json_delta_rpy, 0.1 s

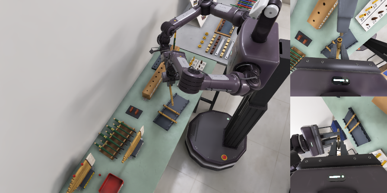R 477 28 1028, -35 77 -54, 26 -47 -84, 10. L 450 92 991, 4 -10 -99, -91 -42 0, 12. Base. Camera 331 986 2220, 17 -52 -84, -96 -27 -3

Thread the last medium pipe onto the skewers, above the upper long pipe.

{"right": {"position": {"x": -0.4, "y": 2.0, "z": -0.8}, "grip": 0.00}, "left": {"grip": 0.00}}
